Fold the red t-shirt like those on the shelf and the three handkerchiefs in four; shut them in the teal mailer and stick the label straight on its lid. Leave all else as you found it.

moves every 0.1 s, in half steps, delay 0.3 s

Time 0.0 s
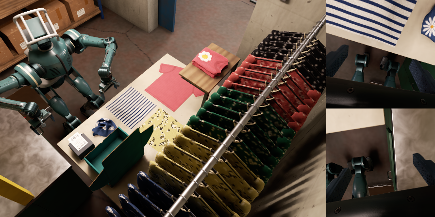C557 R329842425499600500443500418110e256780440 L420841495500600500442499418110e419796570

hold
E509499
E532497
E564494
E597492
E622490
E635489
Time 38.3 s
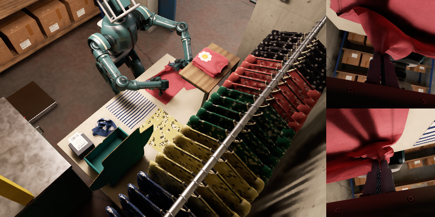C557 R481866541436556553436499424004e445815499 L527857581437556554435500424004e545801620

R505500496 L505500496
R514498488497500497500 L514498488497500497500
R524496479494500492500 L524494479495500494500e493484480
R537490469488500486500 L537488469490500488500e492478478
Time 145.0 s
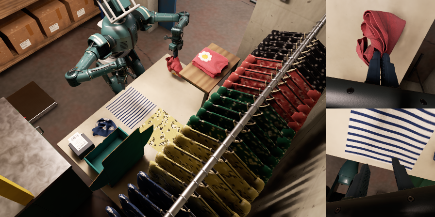C557 R446834506500600500482500402040e375788484 L535825571503599487565508576004e550796648

hold
hold
L478500477500502503500
L454500452501502504500
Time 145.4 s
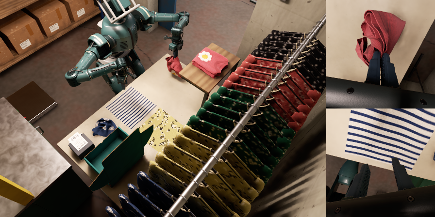C557 R446834506500600500482500402040e375788484 L535825571503599487565508576004e550796648

L445502441502500506500e498492429
L447502443502500506500e494494431
L448500444501500507500e492498431
Re500502500 L448502444501500507500e487496435
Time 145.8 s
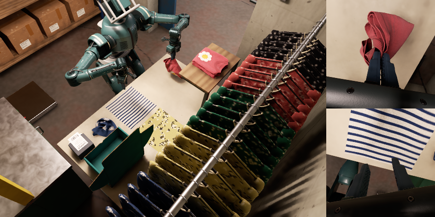C557 R446834506500600500482500402040e375787484 L527825563500599488565510575004e550795638

L447502443500500506500
L447500443500500506500
L448500444500500506500
L452506449500500506500
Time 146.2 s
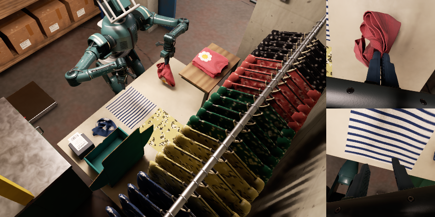C557 R446834506500600500482500402040e375787484 L515826551495599489565512575004e547794623

L470522470496500508500
L491536492492500509500
L505538506489500509500
L510534512489502509500
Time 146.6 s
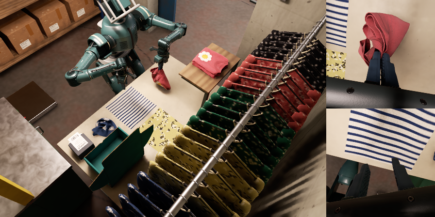C557 R446834506500600500482500402040e375787484 L505828541490599488564515575004e543796612

L515528518488500510500
L521522524488500510500
L522520526488500510500
L522520526486500512500
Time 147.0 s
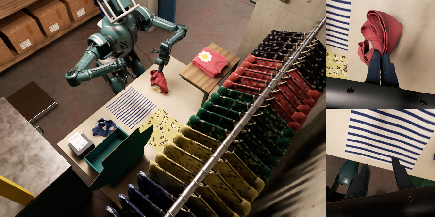C557 R446834506500600500482500402040e375787484 L507836543483596480562526574004e545803621

L522522526488500510500
L521524524488500510500
L519524526488500510500
L521524524488500510500
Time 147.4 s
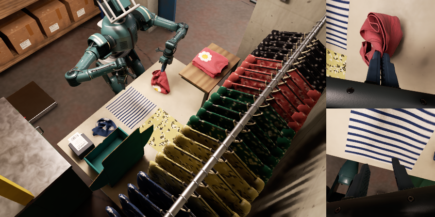C557 R446834506500600500482500402040e375787484 L512840549475592471560538570004e548810634

L521524524489500509500
L521524524489500509500
L521522524488500510500
L521522524488500510500
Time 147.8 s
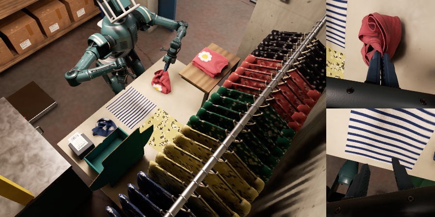C557 R446834506500600500482500402040e375787484 L517846554468587463556549567004e547815647

L521524524489500509500
L519526523491500511500e491506545
L519528523489502509500
L519528523491500508500
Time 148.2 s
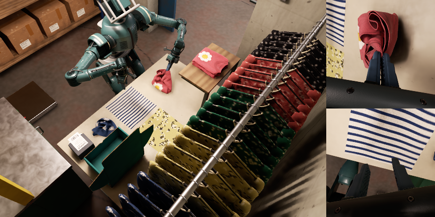C557 R446834506500600500482500402040e375787484 L522851560462581455552559562004e545818659

L519526523491500508500
L519526523489500509500
L521526524491500508500
L522526526494500505500
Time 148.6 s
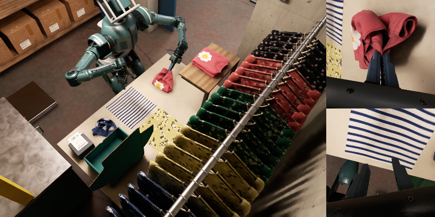C557 R446834506500600500482500402040e375788484 L526857565457575449548567557004e542820667

L522524526495500504500
L521524524495500504500
L522524526495500504500
L521524524495500504500
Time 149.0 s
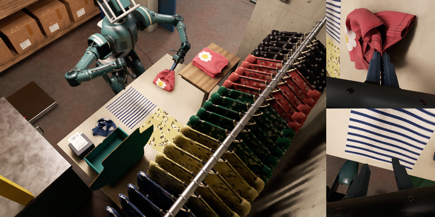C557 R446834506500600500482500402040e375788484 L531862570454570445545572553004e540821674

L513514515
hold
L500500500
hold
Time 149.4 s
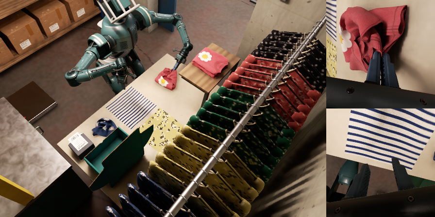C557 R446834506500600500482500402040e375788484 L535867575452567443543575551004e538821677

hold
hold
hold
hold
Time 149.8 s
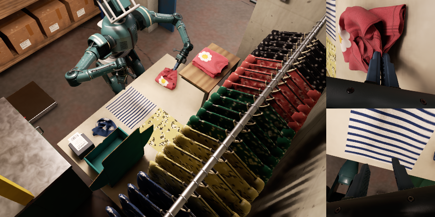C557 R446834506500600500482500402040e375788484 L535867575452567443543574551004e538821677

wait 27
R533508524502500496480e536486493
R566516547502500493500
R579518554504500492500
R576520553505500490500
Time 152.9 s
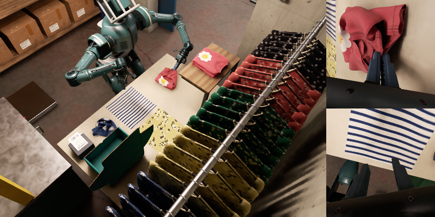C557 R449834508501600500482501402039e378787483 L535867575452567443544574551004e538821677

R576520553504500489500
R578518555502500490500
R578518555504500492500
R576518553505500490492e586502512
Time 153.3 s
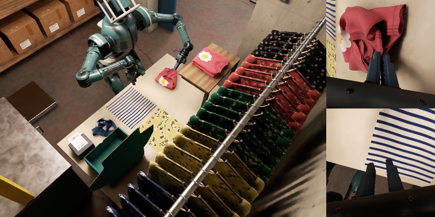C557 R466839519507600502482504402020e397785481 L535867575452567443543574551004e538821677

R575520552504500489500e577500514
R571520550502500490500
R567522545504500492500
R562522539505500490500
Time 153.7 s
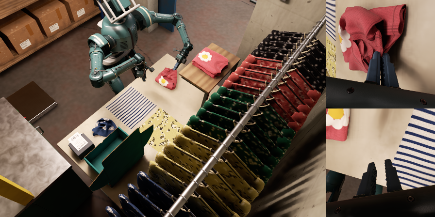C557 R483843531514599505483507402012e416786483 L535867575452567443544574551004e538821677

R559522536505498490500
R559522536504498492500
R559524539504500492500
R558524538504500492500
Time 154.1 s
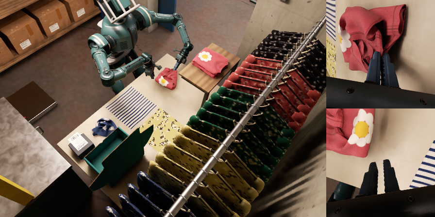C557 R497848540520598507484511402012e430789487 L535867575452567443543574551004e538821677

R559524536504498492500e547512528
R555522534505498493500
R534512521
R511504507
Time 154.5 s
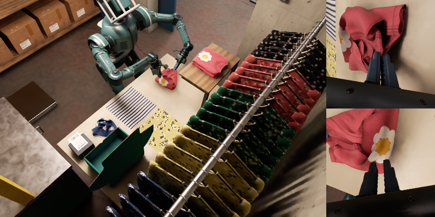C557 R510854548525596510485514402012e441793493 L535867575452567443543574551004e538821677

hold
hold
hold
hold
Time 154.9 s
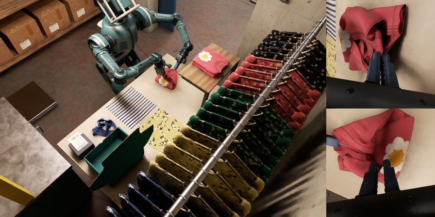C557 R515855551526596511485515402012e445794495 L535867575452567443543574551004e538821677

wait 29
R507516505502500496488
R515532508503500495500
R516540510505498493500
R516538510505498493500
R511534507
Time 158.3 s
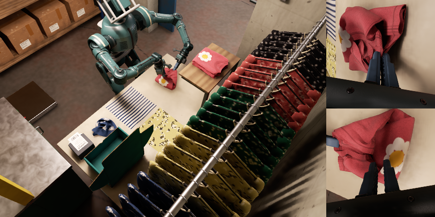C557 R516858552528595512486517402008e445797496 L535867575452567443543574551004e538821677

R507528502
R504526502
R507522502
R517514501
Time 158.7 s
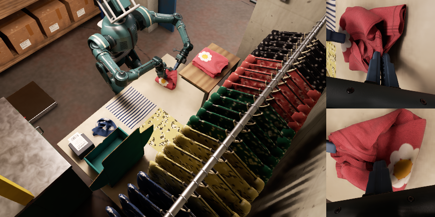C557 R518866553531594515487519403000e446802496 L535867575452567443543574551004e538821677

R530504501
R534500503
R534500503
R534500503
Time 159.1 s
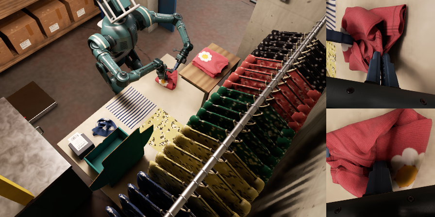C557 R521870553531594514487519403000e448804499 L535867575452567443543574551004e538821677

R535500502
R535500502
R537500503e522498523
R537502500e523498525
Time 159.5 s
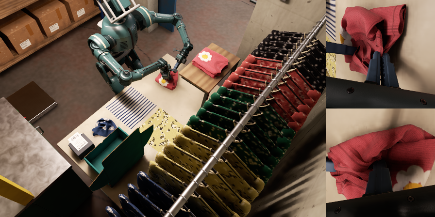C557 R529870554531594514487519403000e453805503 L535867575452567443543574551004e538821677

R537504500501500502500
R538504499
R538504499
R538504499
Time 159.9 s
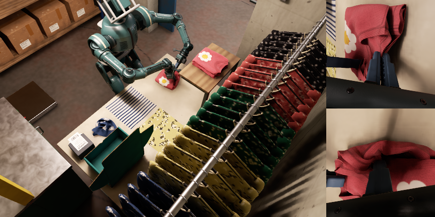C557 R537870554531594514487519403000e458805509 L535867575452567443543574551004e538821677

R538504499
R538504499
R538504499
R538504499
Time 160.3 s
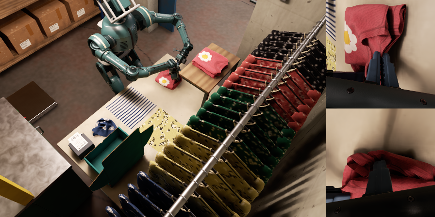C557 R546871554530594515487520403000e463807515 L535867575452567443543574551004e538821677

R534498497
R517476486
R497454474
R487444466
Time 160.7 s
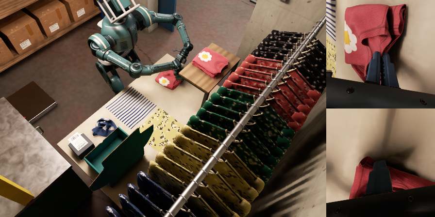C557 R554872554530594515487519403000e467808524 L535867575452567443543574551004e538821677

R483446467500500500515e481466461
R462458461498500501500e470466446
R437472454495500504500
R422480448494502505500
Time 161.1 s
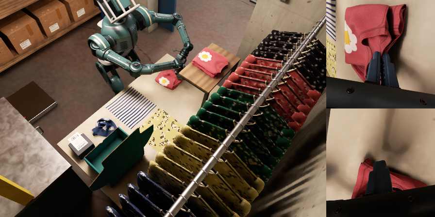C557 R554862548531594515487519403000e465802518 L535867575452567443543574551004e538821677

R418482446492502506500
R416484448492502506500
R416484448492500506500e437478444
R415484446492500506500e435476450
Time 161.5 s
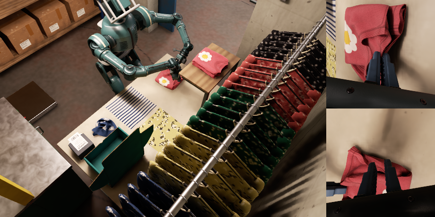C557 R540856538528595511486516402015e453797502 L535867575452567443543574551004e538821677

R421486449494502508500e440476459
R451492470e462488477
R484498490497500503500e489500493
Re500502500
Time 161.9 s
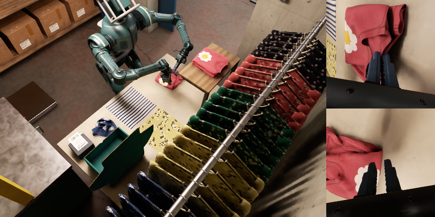C557 R521852526524597506484510402015e438793491 L535867575452567443543574551004e538822677

hold
hold
hold
L503508503
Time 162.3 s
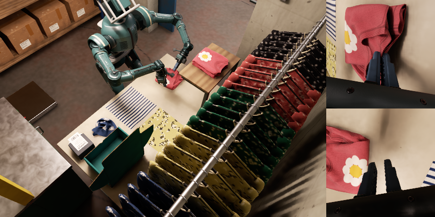C557 R517851524523597504484508402015e437792490 L535867575452567443543574551004e538821677

L504516507501500502500
L504518507
L504516505500500500512
L503508503
L503500503
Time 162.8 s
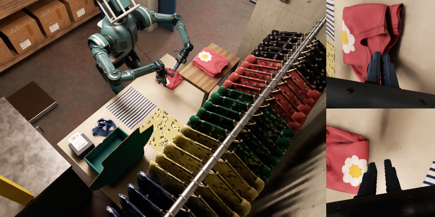C557 R517851524523597504484508402015e437792490 L535869576452567443543574551004e537822678

L505496506
L508496509
L513496515
L517496520
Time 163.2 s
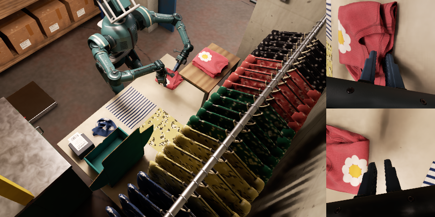C557 R517851524523597504484508402015e437792490 L536870577452567443543574551016e537822678

L522488526
L525478529503500500500
L526462528514494498500
L523448525525486495500e508460509
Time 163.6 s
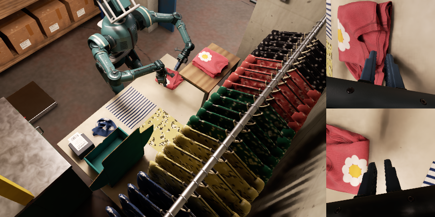C557 R517851524523597504484508402015e437792490 L539869580452567443543574551016e537820681

L513458510527478498500e508466504
L505476496525474502500
L501486489524472503500
L501486489524470503500
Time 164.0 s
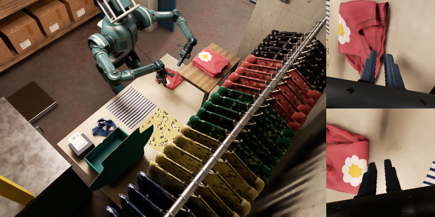C557 R517851524523597504484508402015e437792490 L544860586457574449540567563016e538813683

L501484489524470503500
L502486487524470503500
L501486489524470503500
L499486490524470503500
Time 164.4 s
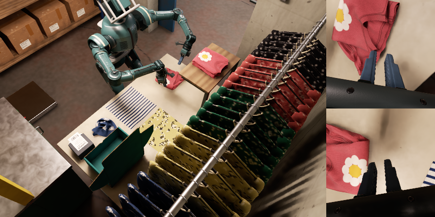C557 R517851524523597504484508402015e437792490 L545857584466582455523554581016e540812680

L501484492524470503500
L502484490524470503500
L502484490523470502500
L499486490523474502500
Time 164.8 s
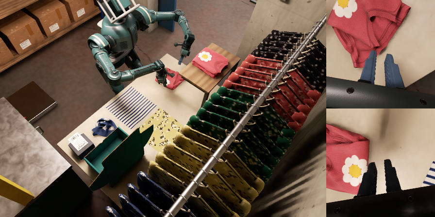C557 R517851524523597504484508402015e437792490 L545853581473589464502538592016e543811674

L499492493514484501500
hold
hold
R512500524500484500535 L515498503504490505529
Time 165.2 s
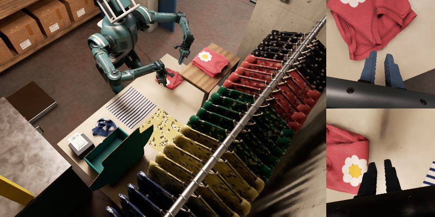C557 R517851524523597504484508402015e437792490 L545850579477594474482522596016e545811667

R522504547499470498500 L532496504506482510500
R525506557499464496500 L539494503506480510500
R525504557499464496500 L538494505508478509500
R524502556497464497500 L537494503508478509500
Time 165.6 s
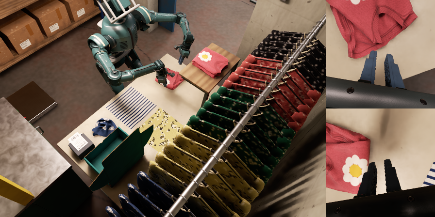C557 R519851527522597506492508401023e440793492 L547850579477594475476519595022e545810666

R525504557499464498500 L539496503506478510500
R523506559499466498500e534504528 L539496503506480510500
R522506557499466496500e534502528 L537496503508480509500
R524504556499464496500e534502531 L537494503508478509500
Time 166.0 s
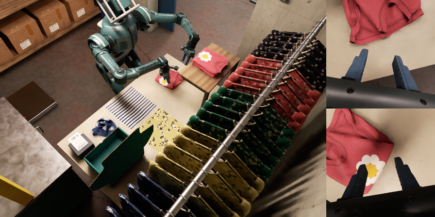C557 R524852540523597511520506402050e448795498 L556849580473593476459512591045e546810664

R525506555499464496500 L539496503508478509500e506490485
R527516553499466496500 L538500502506478508500
R528528549500466494500 L537506503508476506500
R532532547500466494500 L537510503508476506500
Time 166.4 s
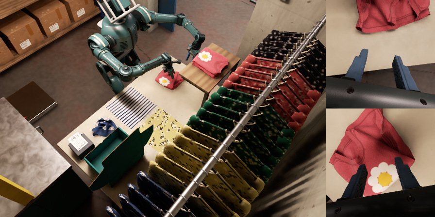C557 R530853552521596516545505411050e456796505 L564848581470592476444503583045e547809660

R532534544500468494500 L535508502508478506500
R528534539500474494500 L531506503507480505500
R521534532500478494500 L524506503505484503500
R514532520 L513504502503490500500
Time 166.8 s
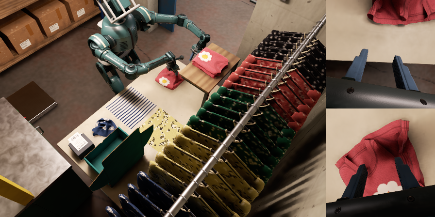C557 R536859563520596521567502426050e462802514 L572849582469592476431495572045e548808656

R509530511
R505530506 L500500500
R504528505
R503518503
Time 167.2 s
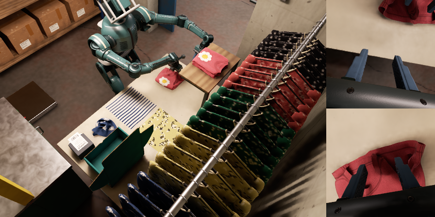C557 R541867569520595524576501435050e465807519 L577850582469592476424491564045e548808655

R501506502
hold
hold
R500504500500498500490
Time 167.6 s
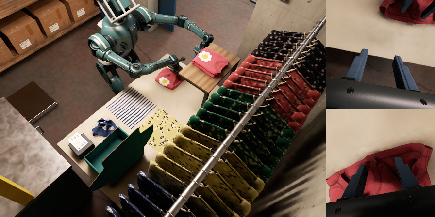C557 R541872570520595524576500435050e466809521 L577850582470592476424491564045e548808655

R500506500497498500480
hold
R500502500500500500500
hold
hold
